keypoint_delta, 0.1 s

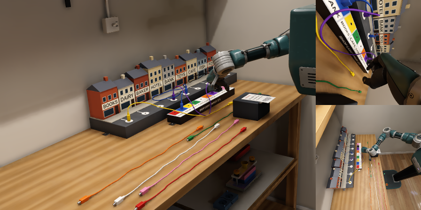R 248 458 1509, 53 71 47, -66 0 75, 12, tips 15 27 124, 16 66 126, 6 43 74, -10 40 66, -22 39 59. Base. Camera 550, -3 32 95, 100 8 0

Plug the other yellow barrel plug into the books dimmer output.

R522520512499501500499501500i500500500m500500500r500500500l501500500 B500500500
